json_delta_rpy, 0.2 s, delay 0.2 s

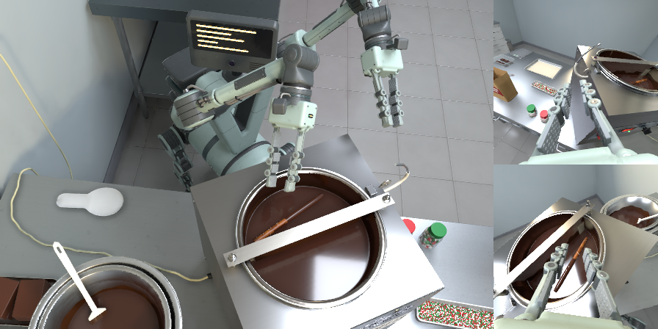R 594 -287 1418, 52 -60 -61, -85 -33 -41, 33. L 621 22 1405, 80 -47 -38, -33 -87 37, 19. Camera 891 -621 2200, -40 33 -85, 62 79 1

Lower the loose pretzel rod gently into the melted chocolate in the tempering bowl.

{"right": {"position": {"x": -23.3, "y": 27.1, "z": 7.2}}}
